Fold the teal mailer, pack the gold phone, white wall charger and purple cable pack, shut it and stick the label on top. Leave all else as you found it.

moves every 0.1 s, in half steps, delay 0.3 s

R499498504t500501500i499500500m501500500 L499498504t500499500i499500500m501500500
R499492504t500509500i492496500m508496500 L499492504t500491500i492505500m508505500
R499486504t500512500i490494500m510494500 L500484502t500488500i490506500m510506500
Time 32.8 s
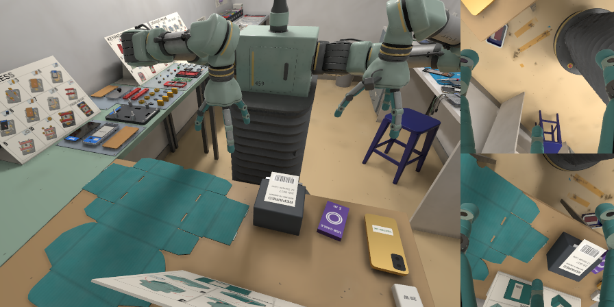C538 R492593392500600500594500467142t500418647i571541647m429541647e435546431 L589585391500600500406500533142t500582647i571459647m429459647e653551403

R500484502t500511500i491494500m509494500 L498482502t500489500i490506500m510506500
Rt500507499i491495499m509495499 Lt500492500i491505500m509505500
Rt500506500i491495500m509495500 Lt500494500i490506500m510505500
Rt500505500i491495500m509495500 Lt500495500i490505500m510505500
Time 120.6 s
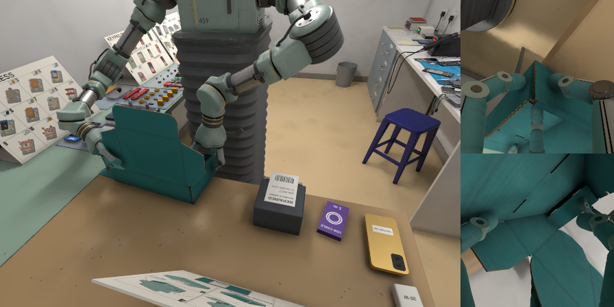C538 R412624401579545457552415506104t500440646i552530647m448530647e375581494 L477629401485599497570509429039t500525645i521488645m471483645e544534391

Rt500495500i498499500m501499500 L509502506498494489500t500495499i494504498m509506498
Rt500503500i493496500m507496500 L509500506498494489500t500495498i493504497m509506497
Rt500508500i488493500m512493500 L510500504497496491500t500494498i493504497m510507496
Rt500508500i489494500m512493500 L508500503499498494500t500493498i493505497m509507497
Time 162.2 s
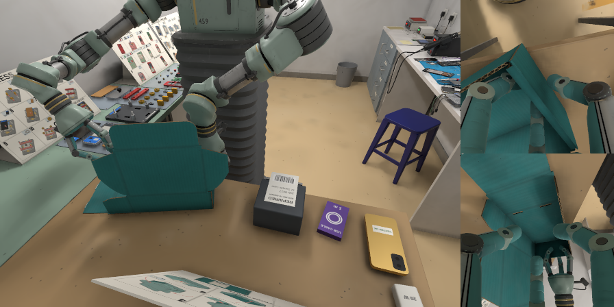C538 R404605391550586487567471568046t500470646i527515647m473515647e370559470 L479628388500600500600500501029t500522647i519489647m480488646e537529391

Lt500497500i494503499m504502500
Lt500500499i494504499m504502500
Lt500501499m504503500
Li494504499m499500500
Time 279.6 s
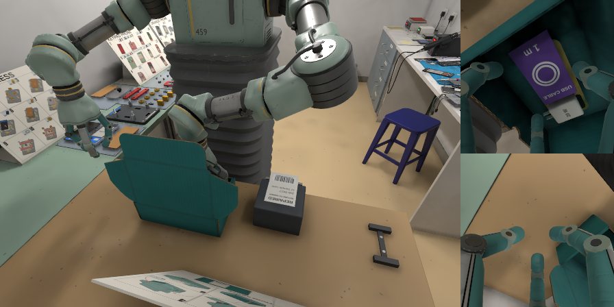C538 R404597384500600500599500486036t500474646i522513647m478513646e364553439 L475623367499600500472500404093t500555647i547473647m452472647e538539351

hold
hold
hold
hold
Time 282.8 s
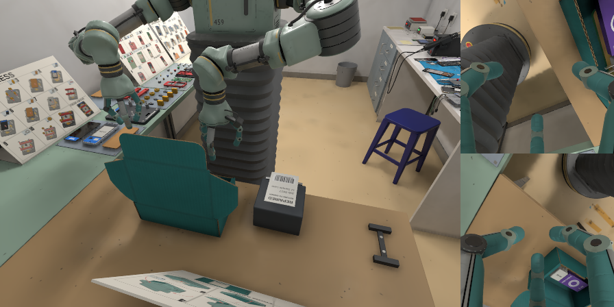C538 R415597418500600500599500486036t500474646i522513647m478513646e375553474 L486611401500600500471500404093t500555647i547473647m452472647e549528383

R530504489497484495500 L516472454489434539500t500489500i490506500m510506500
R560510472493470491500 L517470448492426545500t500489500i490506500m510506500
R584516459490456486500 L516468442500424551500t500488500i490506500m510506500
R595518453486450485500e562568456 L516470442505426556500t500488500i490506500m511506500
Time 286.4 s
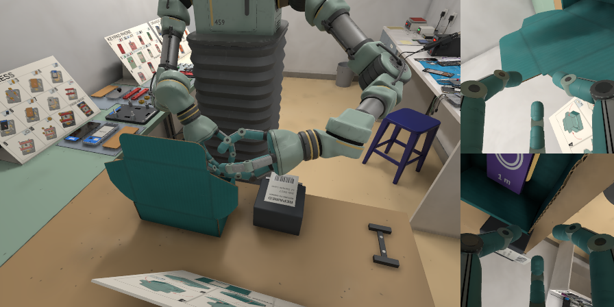C538 R488614382545586477534507594044t500470646i526515647m474515646e438592455 L494582345402518494517598511043t500530647i526485647m474485647e595563404

hold
R504516501
R510536500 L495498503
R516550503e528516517 L480498509e482512499
R515550505e528516517 L463496516e474520500
R512538510e520512516 L450496520e465526500
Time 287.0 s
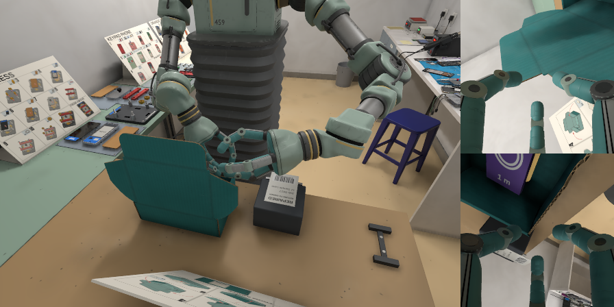C538 R489616382545586477534507594044t500470646i526515647m474515646e438592455 L494582345402518494517598510043t500530647i526485647m474485647e595563404

R506520511e510508510 L448496520496500499500e464526500
R502506511 L458498521470504499500e469528505
L474500524440510496500
L487502526416514494500
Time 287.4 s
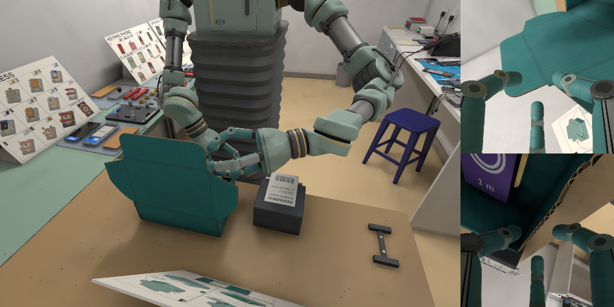C538 R492625382546586478534507594044t500470646i526515647m474515646e442595459 L488582347402518494517598510043t500530647i526485647m474485647e592566404

L496504526406516494500
L500510526404518494500
L502514527402518493500e487536526
L502514527401518495500e487536528
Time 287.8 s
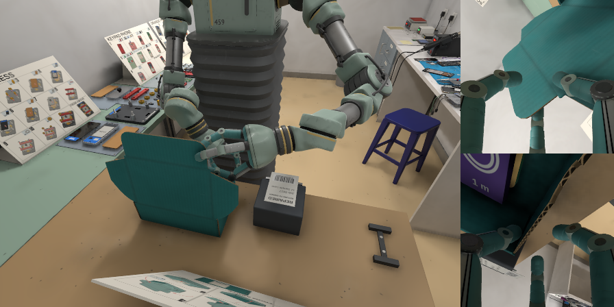C538 R492625383545586477534507594044t500470646i526515647m474515646e443596460 L483583351402518494519593470044t500530647i526485647m474485647e588572407

Rt500502500 L502516525399518495500t500502501m506499499
Rt500503500 L503518517400518493500t500504501m510499498
Rt500504500 L502520511398518493500t500506502m513497498
Rt500505500 L503520505398518493500t500509502m515495498
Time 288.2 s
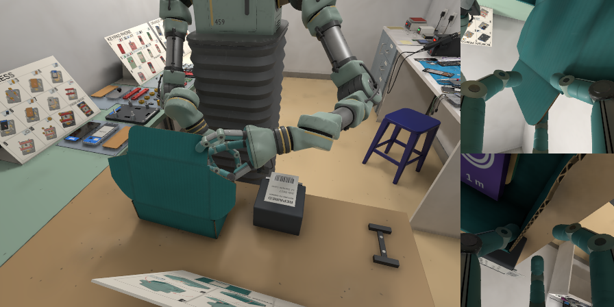C538 R492625383545586477534507594046t500467647i526515647m474515646e443596460 L484586355402517494515555418046t500526645i526485647m464489648e587579412

Rt500505499 L502522502399518495500t500510503m515494498
L502520502408516494500t500512503m515492498
Rt500504499 L502516502426514495500t500513503m514491498
Rt500504499 L500504502478504498500t500513503m513491498e477512504
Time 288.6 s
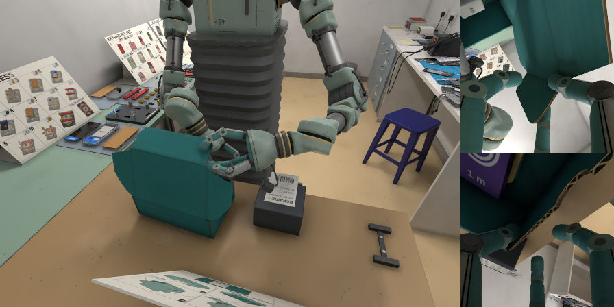C538 R492625383545586477534507594045t500469647i526515647m474515646e443596460 L485590357402517494505493400042t500523645i526485647m467493647e583586418

L498488500536494502500t500511502m511491498
Rt500505498 L496478497579486503500m509491498
L499472496599482505500t500505501m506493499
L499470496607482506500t500503501m504495499
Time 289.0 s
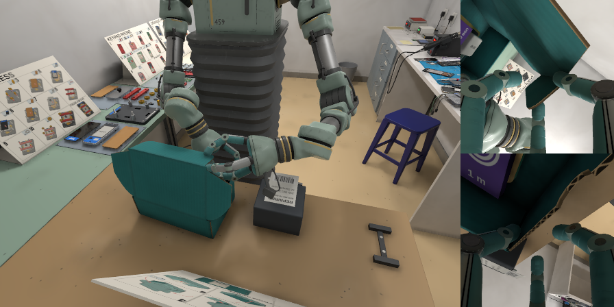C538 R492625383545586477534507594045t500469647i526515647m474515646e443596460 L485592357402517494499462408043t500532647i526485647m477487646e578590421

L501472496607482506500t500497499i496502499m501505500
L515474492596484506500t500491497i491505497m504511498
L535478488581486504500t500486496i487508495m508514496
L547482484560488502500t500498500i504498501m493500501
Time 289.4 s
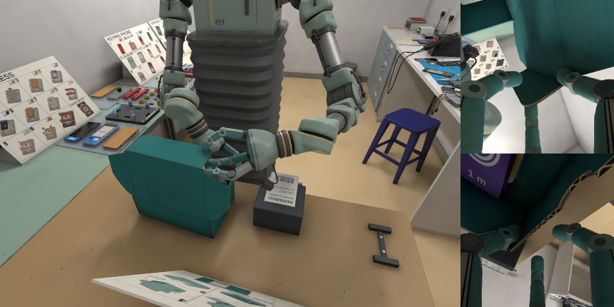C538 R492625383545586477534507594044t500470646i526515647m474515646e443596460 L484588356402517494510524403047t500536648i526485647m481478645e582586418

Rt500501500 L549486484542492501500m489497503
Rt500501500 L532490491524496502500t500505502m490495503
Rt500499500
hold
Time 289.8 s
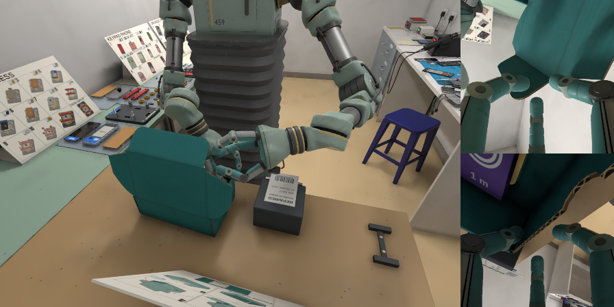C538 R492625383545586477534507594042t500473646i526515647m474515646e443596460 L491584353402518494517568428032t500527645i520489645m480488645e589580414

Rt500499500
Rt500498501
hold
L499498504
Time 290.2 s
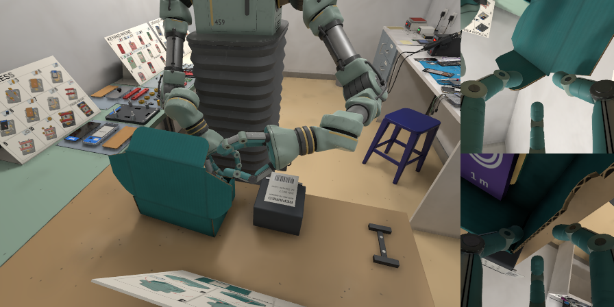C538 R492625383545586477534507594043t500472646i526515647m474515646e443596460 L494584352402518494517573434044t500530647i526485646m474485647e592578414

L497498506
hold
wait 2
R493480495500510500500t500505500i496498500m503498500 L506496503497496491500t500496500i497502500m503502500
R486460489500518500500i495498500 L513494504495492483500t500495500i496502500m504502500
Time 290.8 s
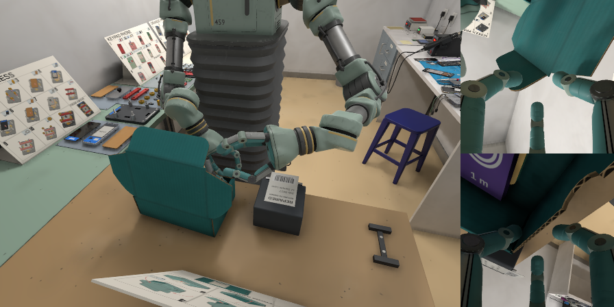C538 R492625383545586477534507594044t500470647i526515647m474515646e443596460 L494584352402518494517573433044t500530647i526485646m474485647e591578414

R479436494t500505500i495498500m504498500 L520494503492490476500t500495500i496502500m504502500
R472426507500508500500m504498500 L518494503492490474500t500497499i497502499m503502499
R450438518504512499500t500506498i494496497m506497498e461488491 L514496500493490472500t500489496i487508494m513508494
R425458526507520497500t500501500i500499500m501499500e448494507 L512494500493492470500t500497499i496502499m504502499
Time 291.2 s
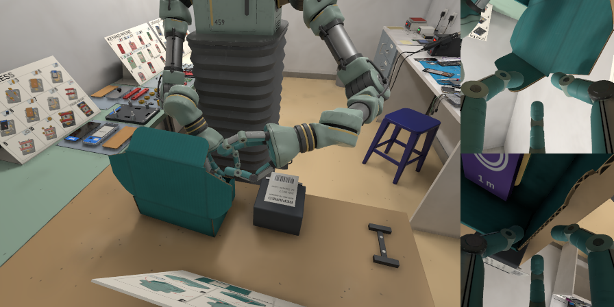C538 R491622381544586475539507592038t500474647i523513647m476514646e443596459 L495584352403522491522571433039t500527647i524487647m476486647e594576414

R401470532511528496500t500499501m500500501e432496521 L509494497493496468500t500493497i491505496m509505496
R386470535513532496500t500497501e417490524 L507492495492498466500t500506502i506496503m495497503
R380468536513534496500e410482527 L505494493492500464500
R380468536513536496500e406478529 L506496491494500464500
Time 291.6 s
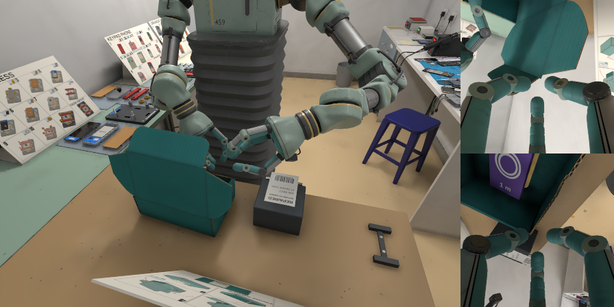C538 R482611384542586473547505588027t500479646i518511645m480512645e435594458 L499584351409539484538562432020t500518644i515492643m485491643e600569412

R381468534513536496500e407472533 L500494488496504465500t500502501
R381468534511536496500e409470535 L496496487496508465500
R382462525511538494500e416462530 L491494484496510465500
R387460509511538494500e426456518 L491496484498512465500
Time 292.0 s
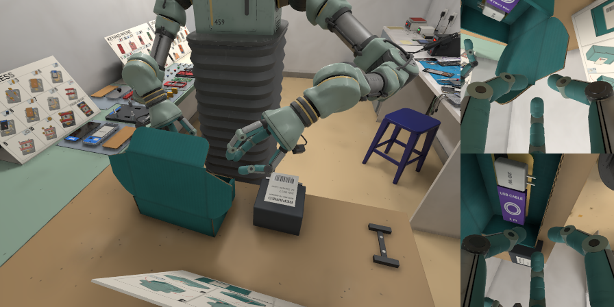C538 R460606390538588470566497575032t500476647i521512647m479512647e418591464 L500584349420557481551548429030t500524646i520488646m481489646e601561406

R400452479511538494500e443448488 L491494484500512465500
R417448451511538494500e464444461 L492494485499512467500
R439444429509536493500e484444436 L492494486501512472500
R455444417507534495500e501444425 L494494487500514476500
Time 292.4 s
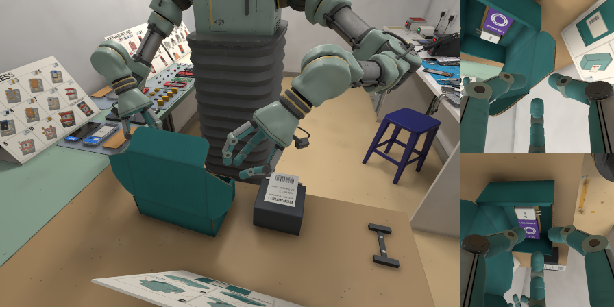C538 R437599394533589468582489556032t500476647i521512647m479512647e401585470 L500584346434574484557534425032t500524647i521488646m480488646e594553398

R469450420505528497500e513450425 L494496489502514476500
R476458429505524497500e519456434 L493498491502514478500
R488486451502516498500 L489510494500508486500
R500514474 L484524497
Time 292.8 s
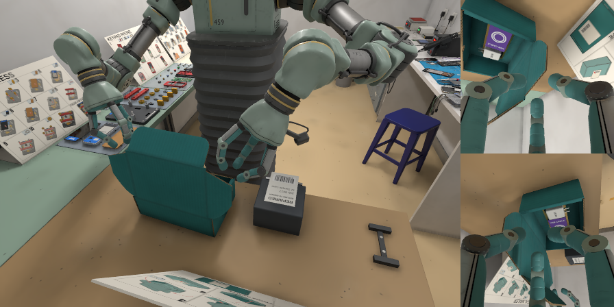C538 R424590382529589466593482534032t500476647i521512647m479512647e396574461 L498584343449585489556523420032t500524647i521488646m480488646e585546391

R510532488 L482534501500500498500
R512534490 L484534499
R512530490 L484530499
R510526491 L488526500
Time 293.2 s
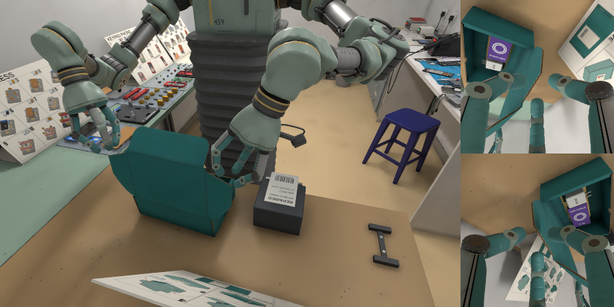C538 R420587371527590466595480522032t500476647i521512647m479512647e400569452 L496587341457590493553518417032t500524647i521488646m480488646e578544388

R507514495 L491516503
R504504501
hold
hold
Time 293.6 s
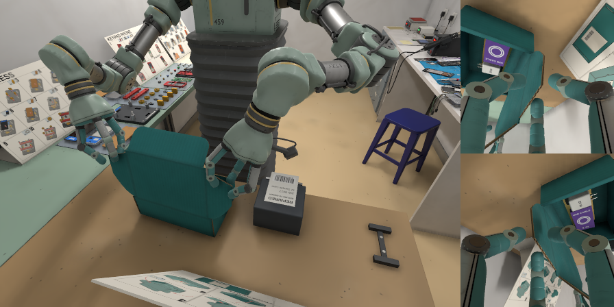C538 R423593368527590465595480522032t500476647i521512647m479512647e404572452 L493593341457590493553519417032t500524647i521488646m480488646e574547389

hold
hold
hold
L502496500
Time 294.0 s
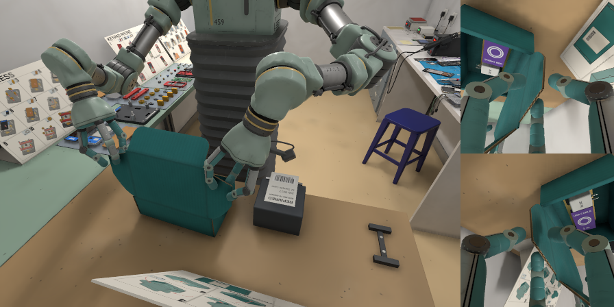C538 R423594368527590465596481522032t500476647i521512647m479512647e404573452 L493594341457590493553519417032t500524647i521488646m480488646e573548389

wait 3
Rt500506500i495498500m505497500 Lt500495500i496502500m504502500
hold
Rt500506500i495498500m505497500 Lt500495500i496502500m504502500
Rt500506500i495497500m505497500 Lt500495500i496503500m504502500
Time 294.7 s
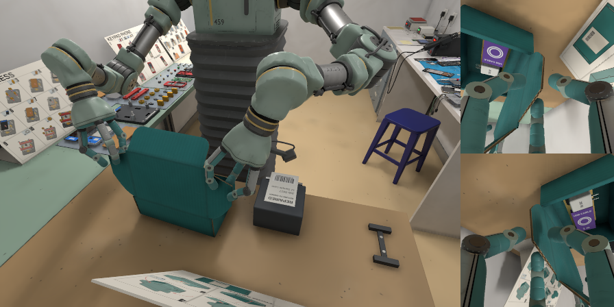C538 R423594368526590465596481522031t500476647i521512647m479512647e404573452 L493594340457590493553519417032t500524647i521488646m480488646e574548389

Rt500506500i496497500m505497500 Lt500495500i496503500m504502500
Rt500506500i495497500m505497500 Lt500495500i496503500m504503500
Rt500506500i495497500m505497500 Lt500495500i496502500m504503500
Rt500506500i495497500m505497500 Lt500495500i496502500m504503500
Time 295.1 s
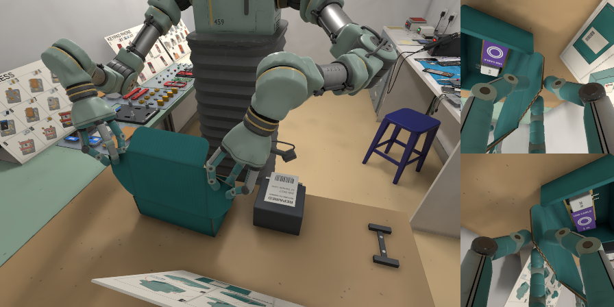C538 R423594368526590465596481522016t500485647i514509647m486508647e404573452 L493594340457590493553519417019t500517647i516491646m485491647e574548389

Rt500506499i495497499m506497499 Lt500495500i496502500m504502500
Rt500501499i499499499m506496499 Lt500495500i496502500m505502500
Rt500507496i490494494m509495494 Li499500500m505503500
Rt500518489i476486483m522488484 Lt500500499m505503499
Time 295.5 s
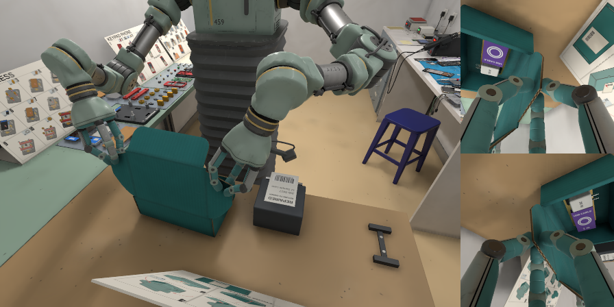C538 R423594368526590465596481522005t500491647i510506648m491505648e404573452 L493594340457590493553519417008t500511647i511494647m489494647e574548389

Rt500527481i466480470m531483471 Lt500494497i492505496m508504496
Rt500528479i465479466m533482468 Lt500483490i478514485m520511485
Rt500527480i466480467m533482467 Lt500473482i467520471m531517472
Rm532482468 Lt500472479i465521466m533518467
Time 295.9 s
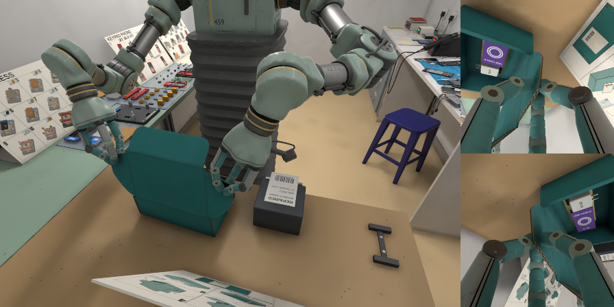C538 R423594368526590465596481522000t500494646i509505647m494503646e404573452 L493594340457590493553519417004t500509647i511494647m492496647e574548389

R503496509498512498500 L503496509502488502500t500473480i466520468
R507498519499536492500e505524517 L507498519505464507500
R514500527500556486500e507534528 L509500530510444512500
R519502530499564482500e511538530 L508502536512434514500
R522500528499564480500e515536529 L504500537513434516500
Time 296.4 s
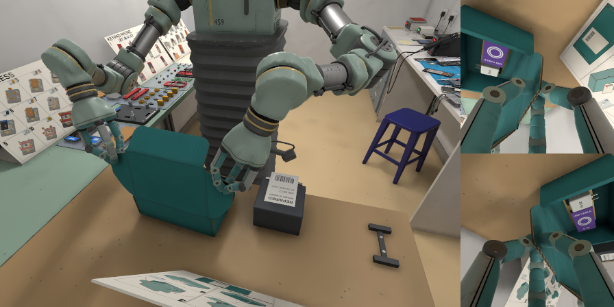C538 R423594368526590464596480520000t500494645i508505646m494502646e404573452 L493594341457590492555519418000t500505645i508495646m494497646e574548389

R524502524498564475500e522536526 L498502536515434517500
R527502521498564473500e529534519 L492502533517434519500
R532502516499564471500e534532514 L486500532519436521500
R534502516499562471500e540534513 L484502536518436523500
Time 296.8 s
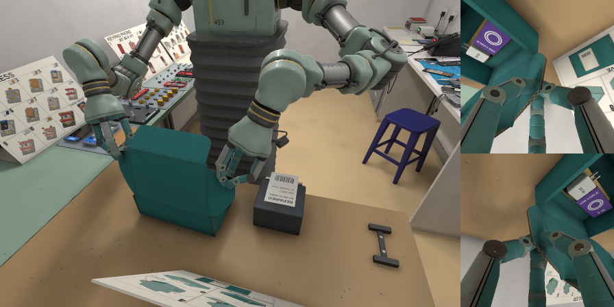C538 R425595373520587455594470483000t500494645i509504646m495503645e405580459 L495595346455587481580529447000t500505645i509496646m495497645e582551392

R538504517495562469500e550540517 L483502538518436527500
R540506517491560468500e559544522 L481506539515438529500
R542508515489560468500e569546524 L479506539515438533500
R542508513490558466500t500527480e575544523 L477508539517440533500
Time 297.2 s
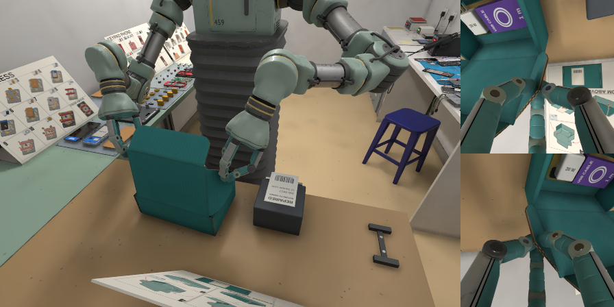C538 R430596376514584448572455447000t500494645i508504646m495502645e411587463 L493596351455584471589544488000t500505645i508495646m495497645e585554395

R541510509490558462500i465480467e582540520 L476508534518442536500
R537514510487544469500 L479512531511454532500i465520467
R528520517478522486500 L489520531494476525500
R520526524471506501500 L501524531479492519500m532517469
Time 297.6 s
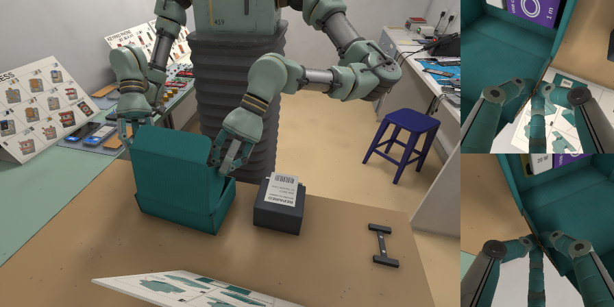C538 R436597378507578438535440428000t500494645i509505647m494502645e422595468 L490597357453579460575560529000t500505645i509495647m494498645e585562399

R516530527470498509500 L505528529471500513500
R514532523470496511500 L504530527469502513500i464520466
R515534521468496511500 L504532525469502513500
R513538520467496513500 L504534523469504513500
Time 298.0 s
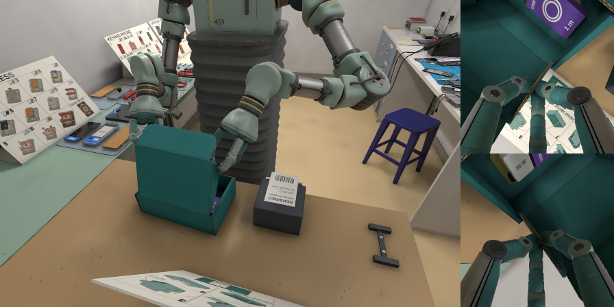C538 R441600381501569428513428432000t500494645i510505647m494502645e431602478 L489600362450569448556572541000t500505645i510495647m494498645e586572406

R511538520469494517500 L505536521466506508500
R507538517470492519500 L505536517464506506500
R506540515470492521500 L505536517462506506500
R506532513475492518500 L504530515469506505500
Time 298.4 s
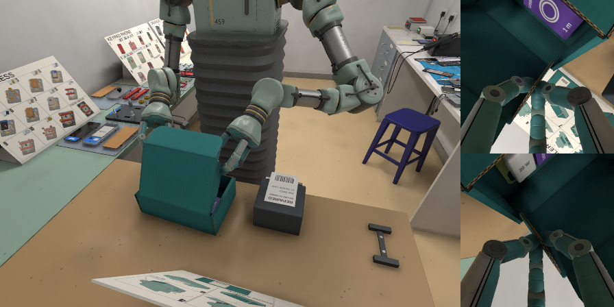C538 R442604384497555416518418446000t500495645i510505647m494502645e431606496 L490604366446555437551582528000t500505645i510495647m494498645e591582418

R507520509 L502518511
L499506506494504501500
hold
R504504501500498500500
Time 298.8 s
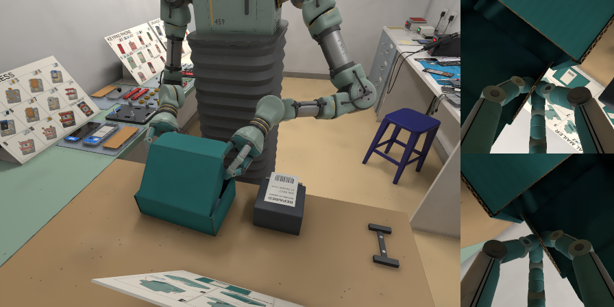C538 R443611387493535407532412465000t500495645i509505647m494502645e432607509 L492611368442535427547588505000t500505645i510495647m494498645e594589430

hold
hold
R504502501 Li465520467m532517470
Lt500482487i473515477m524512480
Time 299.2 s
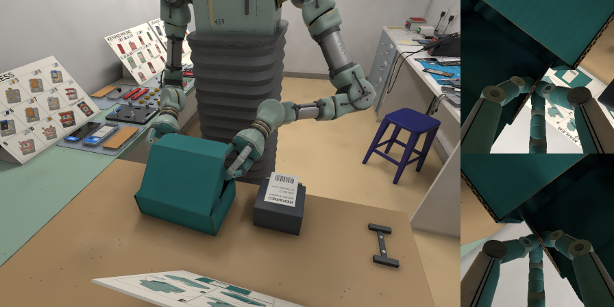C538 R443612388493533406533412467000t500495645i509505647m494502645e432607510 L492612369441533426547588502000t500505645i510495647m494498645e594590431

Lt500500497i491504493m505501495
Lt500513501i506496499m491493501
Lt500514502i508495500m489492502
Li509494501m490491503
Lt500506501i505497501m493493502
Lt500504501i501499500m497497501
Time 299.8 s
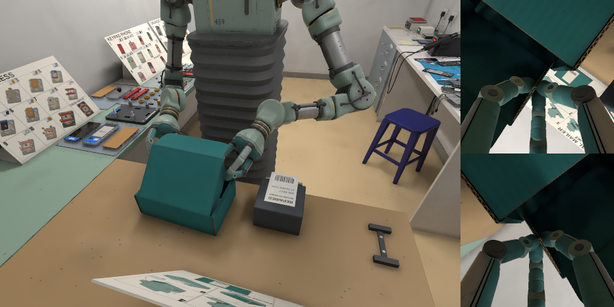C538 R443612388493533406533412467000t500495645i509505647m494502645e432607511 L492612369441533427547588502004t500509644i510494646m492498644e594590431

Lm500499500
Lm501501500
hold
Lt500499500
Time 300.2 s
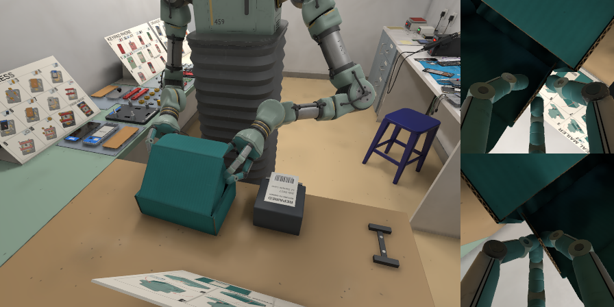C538 R443612388493533406533412467000t500495645i509505647m494502645e432607511 L492612369440533427547588501026t500521647i518490647m482489647e594590431

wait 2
L510492514500500498500e511492494
L520486526501502496500t500499500e523488498
L530482538499502494500t500499499e533486508
L535480543501502494500t500498499e536484514
L546478538503502492500e545474510
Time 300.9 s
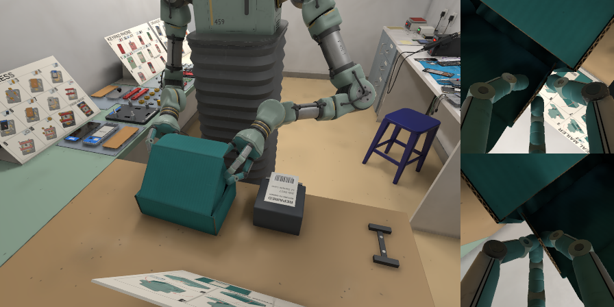C538 R443612388493533406533412467000t500495645i509505647m494502645e432607510 L492612370440533427547588502026t500521647i518490647m482490647e595589431

L556478526507500493500e553460499
L562480504515500492500e558444483
L561482488520500491500
L541486487515500494500
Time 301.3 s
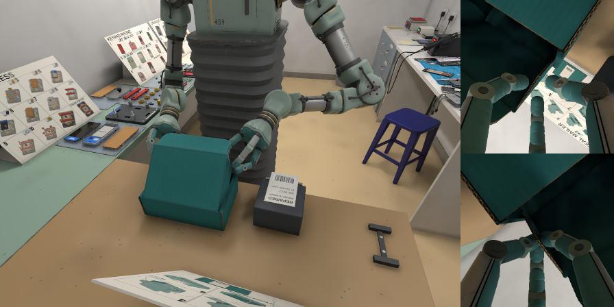C538 R443612388494533406534412467000t500495645i509505647m495503645e432607510 L498609376441536428550586501025t500520646i518490647m482490647e603586433

L519492495
hold
hold
hold
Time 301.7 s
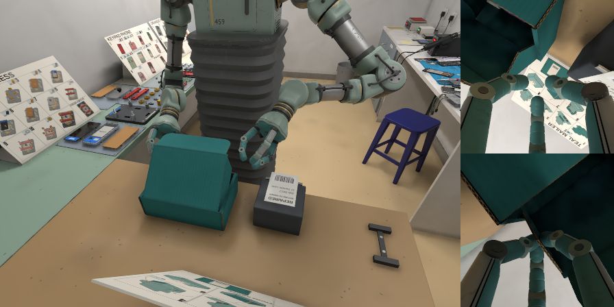C538 R443612388494533406534412467000t500495645i509505647m494503645e432607510 L510606376443547432555583510025t500520646i518490647m482490647e612575430

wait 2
L498500500
hold
L498498502
hold
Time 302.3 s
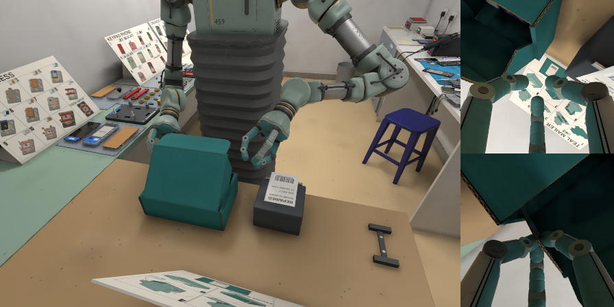C538 R443612388494533406534412467000t500495645i509505647m495503645e432607510 L511606376443547433555583511025t500520646i518490647m482490647e613575429

hold
L500460502496512489500t500509500i507496500m493496500
L500420500493524479500t500517500i514492500m485491500
L503386494490532464500t500516500i514492500m485491500
L499384494490534452500t500510500
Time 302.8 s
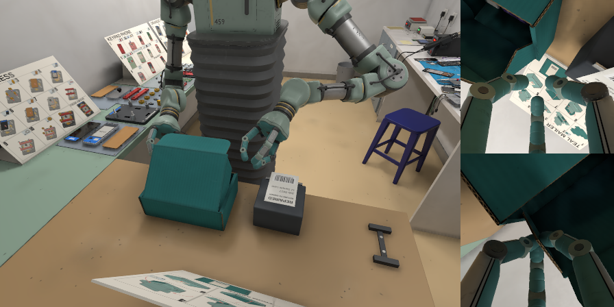C538 R443612388494533406534412467000t500495645i509505647m495503645e432607510 L510606376443547433556582511025t500520646i518489647m482490647e612575429

L484416499487536435500
L462460506485538420500i502499500
L443488511482548416500e381456390
L435494513481558420500
